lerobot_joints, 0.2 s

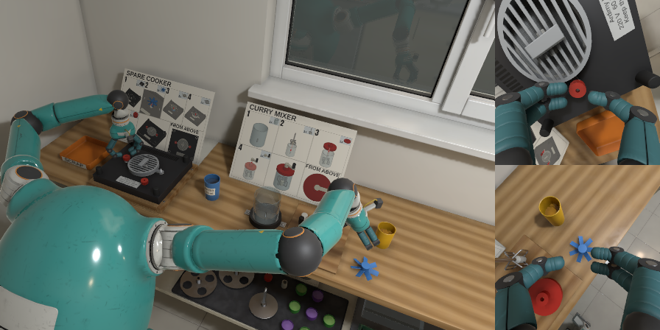R joints 80 130 -66 104 -91 56 -29, 431 -663 148, 32 -41 -86, -79 -61 0, 35, tips 0 -26 129, 12 26 131, -12 26 131. L joints 98 71 -54 102 -89 100 -162, 528 239 79, -1 0 -100, -81 59 1, 27, tips 0 23 130, 12 -21 130, -12 -21 131. Torso joints 340. Base. Camera -462 -585 1043, 74 25 -63, 36 -93 6
{"right_j1.pos": 80.2, "right_j2.pos": 130.2, "right_j3.pos": -66.3, "right_j4.pos": 103.6, "right_j5.pos": -91.1, "right_j6.pos": 56.3, "right_j7.pos": -29.4, "right_grip.pos": 28, "right_thumb_x.pos": 0.0, "right_thumb_y.pos": -26.2, "right_thumb_z.pos": 129.2, "right_index_x.pos": 11.5, "right_index_y.pos": 25.5, "right_index_z.pos": 130.9, "right_middle_x.pos": -11.5, "right_middle_y.pos": 25.5, "right_middle_z.pos": 130.9, "left_j1.pos": 98.3, "left_j2.pos": 70.8, "left_j3.pos": -53.8, "left_j4.pos": 101.6, "left_j5.pos": -88.8, "left_j6.pos": 99.8, "left_j7.pos": -162.4, "left_grip.pos": 22, "left_thumb_x.pos": 0.0, "left_thumb_y.pos": 22.9, "left_thumb_z.pos": 129.6, "left_index_x.pos": 11.5, "left_index_y.pos": -21.4, "left_index_z.pos": 130.5, "left_middle_x.pos": -11.5, "left_middle_y.pos": -21.4, "left_middle_z.pos": 131.1, "t1.pos": 339.9, "forward.pos": 0.0, "left.pos": 0.0, "turn_left.pos": 0.0}

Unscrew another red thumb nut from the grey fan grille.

{"right_j1.pos": 80.2, "right_j2.pos": 130.2, "right_j3.pos": -66.3, "right_j4.pos": 103.6, "right_j5.pos": -91.1, "right_j6.pos": 56.3, "right_j7.pos": -29.4, "right_grip.pos": 28, "right_thumb_x.pos": 0.0, "right_thumb_y.pos": -26.3, "right_thumb_z.pos": 129.1, "right_index_x.pos": 11.5, "right_index_y.pos": 25.8, "right_index_z.pos": 131.0, "right_middle_x.pos": -11.5, "right_middle_y.pos": 25.8, "right_middle_z.pos": 131.0, "left_j1.pos": 97.4, "left_j2.pos": 70.6, "left_j3.pos": -54.1, "left_j4.pos": 102.0, "left_j5.pos": -89.7, "left_j6.pos": 98.8, "left_j7.pos": -163.2, "left_grip.pos": 15, "left_thumb_x.pos": 0.0, "left_thumb_y.pos": 17.9, "left_thumb_z.pos": 129.6, "left_index_x.pos": 11.5, "left_index_y.pos": -16.9, "left_index_z.pos": 130.4, "left_middle_x.pos": -11.5, "left_middle_y.pos": -16.4, "left_middle_z.pos": 131.1, "t1.pos": 339.9, "forward.pos": 0.0, "left.pos": 0.0, "turn_left.pos": 0.0}
